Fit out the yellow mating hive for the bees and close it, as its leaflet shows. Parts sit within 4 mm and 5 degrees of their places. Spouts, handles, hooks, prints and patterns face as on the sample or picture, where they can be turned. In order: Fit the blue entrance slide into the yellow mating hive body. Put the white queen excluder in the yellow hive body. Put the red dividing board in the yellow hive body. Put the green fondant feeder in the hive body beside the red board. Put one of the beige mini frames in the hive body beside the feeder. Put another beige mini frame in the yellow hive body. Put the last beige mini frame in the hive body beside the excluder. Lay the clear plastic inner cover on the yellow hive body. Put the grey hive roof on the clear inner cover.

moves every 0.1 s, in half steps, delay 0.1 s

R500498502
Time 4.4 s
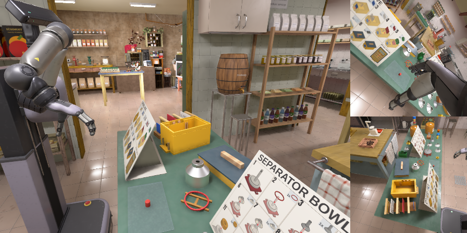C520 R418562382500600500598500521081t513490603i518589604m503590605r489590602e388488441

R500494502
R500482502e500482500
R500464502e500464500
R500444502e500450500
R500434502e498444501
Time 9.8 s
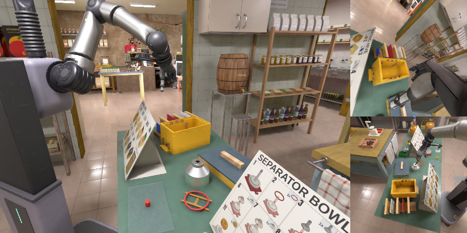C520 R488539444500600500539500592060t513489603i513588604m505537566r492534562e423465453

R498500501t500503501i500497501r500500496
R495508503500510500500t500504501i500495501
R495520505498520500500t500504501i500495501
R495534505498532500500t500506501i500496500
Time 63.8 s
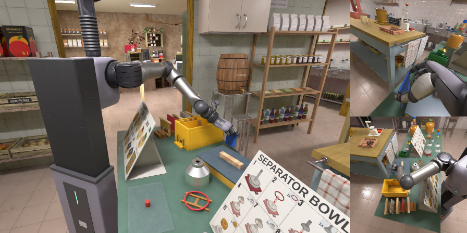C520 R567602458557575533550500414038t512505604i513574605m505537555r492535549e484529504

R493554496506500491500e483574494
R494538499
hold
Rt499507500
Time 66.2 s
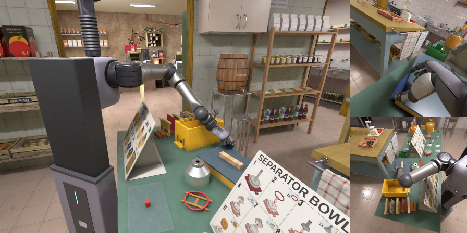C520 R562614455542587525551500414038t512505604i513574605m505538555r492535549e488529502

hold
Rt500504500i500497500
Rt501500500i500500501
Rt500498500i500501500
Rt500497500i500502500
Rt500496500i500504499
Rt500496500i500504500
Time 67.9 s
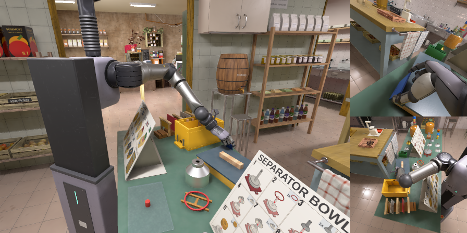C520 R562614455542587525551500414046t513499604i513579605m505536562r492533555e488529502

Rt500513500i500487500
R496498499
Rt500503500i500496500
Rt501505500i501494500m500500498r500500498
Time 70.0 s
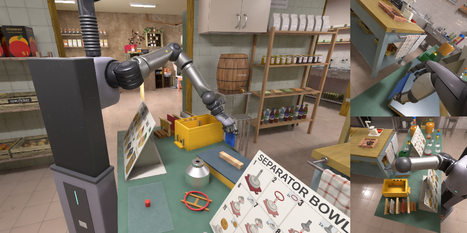C520 R565598456525596515551500414038t512504604i512573605m505537555r492535549e494504492

R485422492497500503500
R487436493
R491460496500500502500
hold
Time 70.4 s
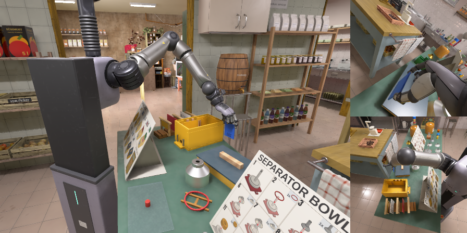C520 R563587455523596513551500414038t512504604i512573605m505537555r492535549e492492488

hold
R498496500
hold
hold
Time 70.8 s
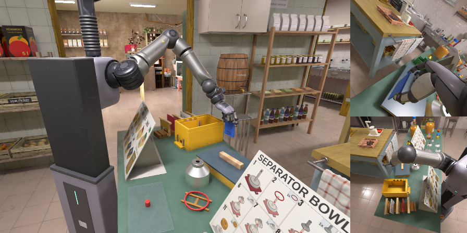C520 R563585455523596513551500414038t512504604i512573605m505537555r492535549e491489486

B496500500
B484500500
R497498497 B469499501
B456499501
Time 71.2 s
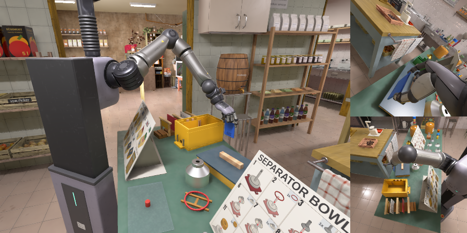C520 R562586452522597513551500414038t512504604i512573605m505537555r492535549e490489484

B448499501
B446499501
B452499501
B463499500
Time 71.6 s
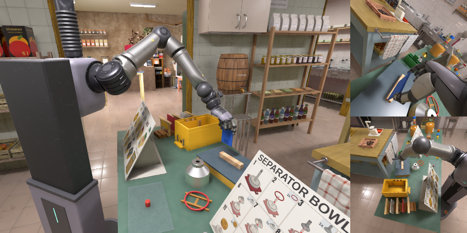C520 R552585430523596514552500414038t512504604i512573605m505537555r492535549e482489465

B478499500
hold
hold
hold
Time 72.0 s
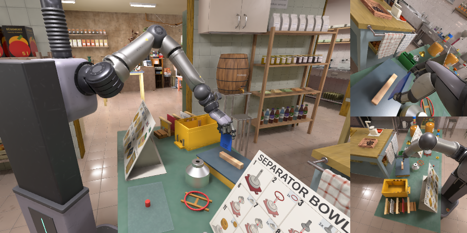C520 R550585423523596514552500414038t512504604i512573605m505537555r492535549e478489454

hold
hold
hold
hold
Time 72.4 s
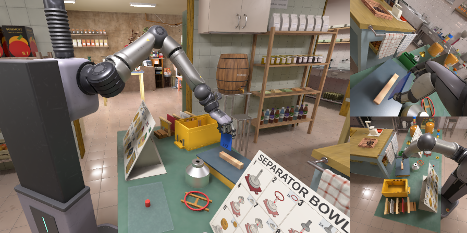C520 R550585424523596514552500414038t512504604i512573605m505537555r492535549e478489455

hold
hold
hold
hold
R480500508
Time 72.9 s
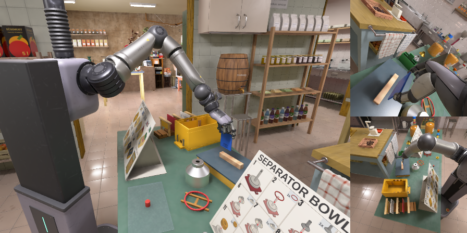C520 R550585424523596514552500414038t512504604i512573605m505537555r492535549e478489455

R461502520
R434506538500502500500
R414508550
R404510560500504498500e420502553
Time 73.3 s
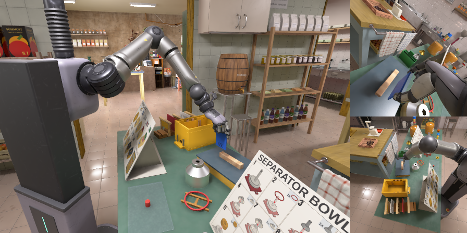C520 R544586427523596514551500414038t512504604i512573605m505537555r492535549e474489458

R403510566
R406510570
R407510575500502500500
R412512580500502500500
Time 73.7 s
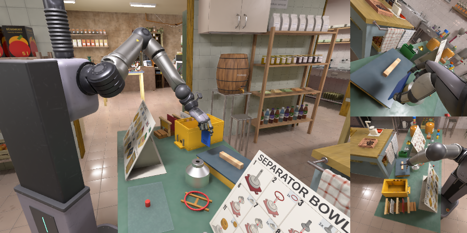C520 R529588438524596514550500413038t512504604i512573605m505537555r492535549e461490467

R415512585500504500500
R420512588e431496513
R423512593e440496509
R428510596500502500500e447498506
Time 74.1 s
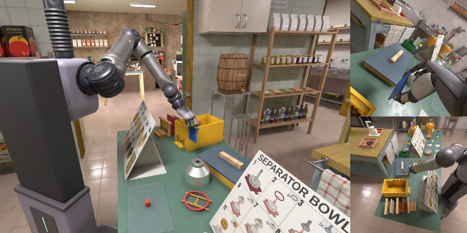C520 R515590452524596513548500413038t512504604i512573605m505537555r492535549e447490471

R434510600e455502506
R439510603500502500500e470504503
R446512600500502498500e485506505
R457514589e497508505
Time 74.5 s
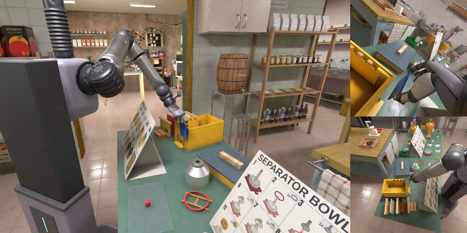C520 R505592468525596512547499412038t512504604i512573605m505537555r492535549e440490472

R471516573502502499500e506512508
R486520550503502497500e508520510
R499526531503502495500e505526513
R503520515503500495500
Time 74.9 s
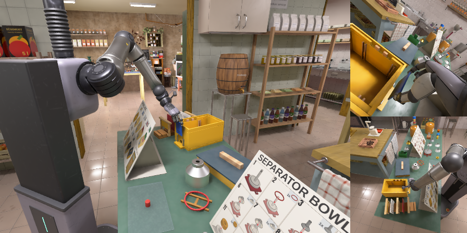C520 R501595479526596513546499411038t512504604i512573605m505537555r492535549e439492474

hold
hold
R498500500
hold
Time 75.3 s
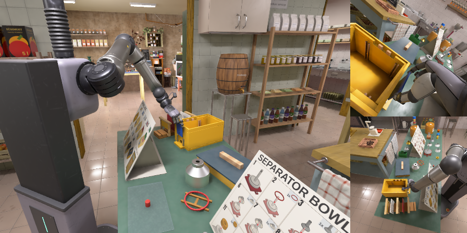C520 R501597481528595514546499411038t512504604i512573605m505537555r492535549e440495475

hold
R500502498502500499500
R500506498503500497500
R502508499506500493500e497510505
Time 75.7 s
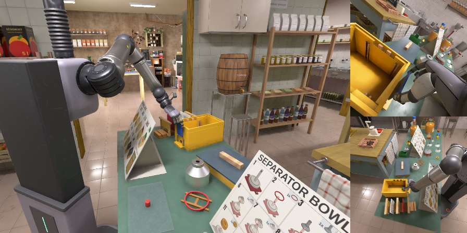C520 R502597481529595515546500411038t512504604i512573605m505537555r492535549e439495475

R500512500e499512506
R500512500e503510505
R500514500e507510504
R500514500500500498500e507510504
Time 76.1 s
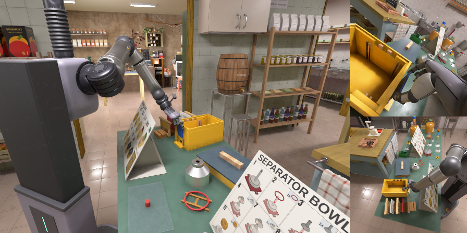C520 R502599481531594517546500411038t512504604i512573605m505537555r492535549e439497476

R498514500
R498512500
R498508500
hold
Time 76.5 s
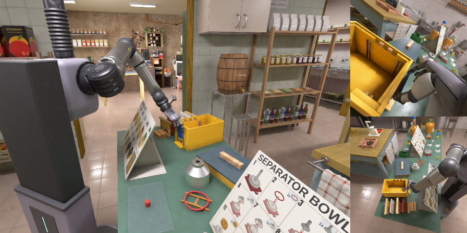C520 R502602481532593517546500411038t512504604i512573605m505537555r492535549e440499477

hold
hold
R498508500
R500518500
R502528500
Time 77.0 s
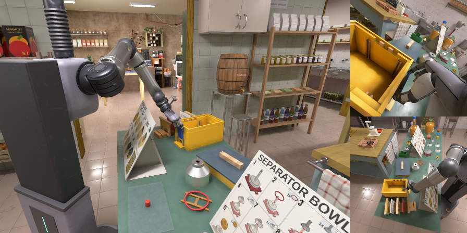C520 R502602481532593517546500411038t512504604i512573605m505537555r492535549e440499477

R502530500
R500532500
R498530500t500506500i500494500
R498524500t500502500i500498500
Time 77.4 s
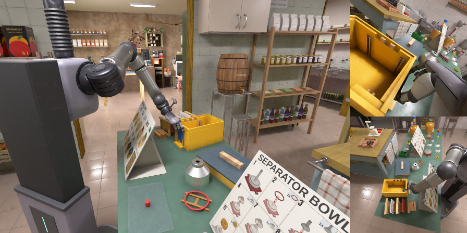C520 R503607481532593517546500411038t513504604i513573605m505537555r492535549e441503478

R498516500t500499500i500501500
Rt500498500i500502500
Rt500497500i500503500
R498500500t500496500i500504500
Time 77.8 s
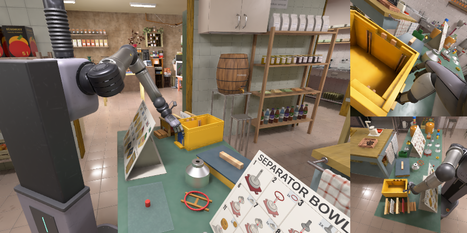C520 R503610481532593516546500411041t513503604i513575605m505537555r492535549e441506479

Rt500494500i500505500m500499503r500499503
Rt499495500m500500505r500499504
Rt500498500m500500505r500499505
Rt500501500m500500504
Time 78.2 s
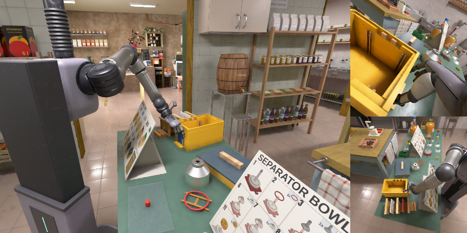C520 R503610481532593517546500411049t513497604i513580605m505537558r492534551e441507479

R497498497t500502500r500500502
R493496496t500502500r500500501
R487486493497500503500m500500501r500500501
R483472492493500513500
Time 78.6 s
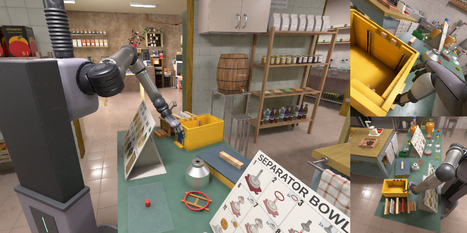C520 R502610481532593517546500411048t513498604i513580605m505537562r492534555e441507479

R485450492489502522500
R491430494485502529500
R502416500484500533500e571416449
R514410509482500535500e579424442
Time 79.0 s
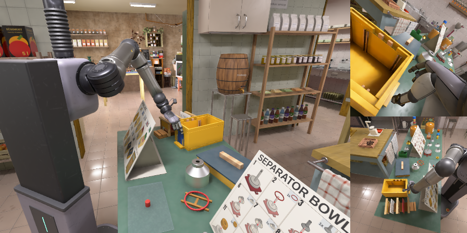C520 R500604480523597512546500411047t513499604i513580605m505537562r492534555e445498476

R534422520484500533500
R556450532486500525500
R562488533490500518500
R553522527493500511500
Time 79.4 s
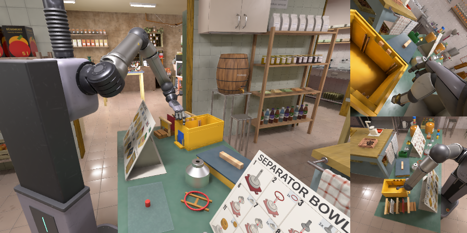C520 R504592482505600503546500411047t513499604i513580605m505537562r492534555e458490468

R533544516
R515552508
R503544503
R498528500
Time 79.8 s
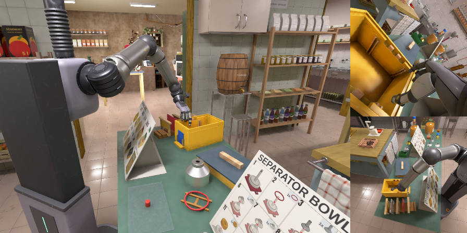C520 R511597486500600500546500411047t513499604i513580605m505537562r492534555e465498470

hold
R496504499500500500500
hold
hold
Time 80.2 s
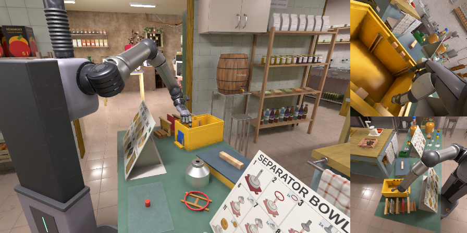C520 R511601486500600500546500411047t513499604i513580605m505537562r492534555e465500471

R487496493
R476496488
R467496484
R461498481
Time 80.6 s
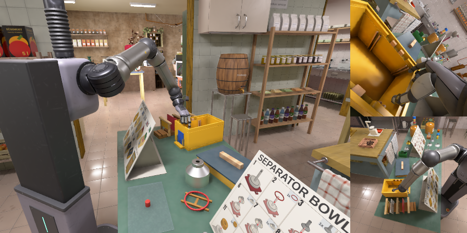C520 R509601485500600500546500411047t513499604i513580605m505537562r492534555e465500471

R460498478i500499500
R456498477i498499500
R452498477t496500500
R454498477t495500500i497500500e484480496
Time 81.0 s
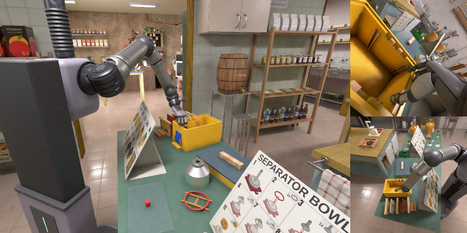C520 R504601482500600500546500411047t516499604i514580605m505537562r492534555e461497471

R456498477t494500500e484482496
R462498479t494500500
R471498483t494500500i498499500
Rt494500500
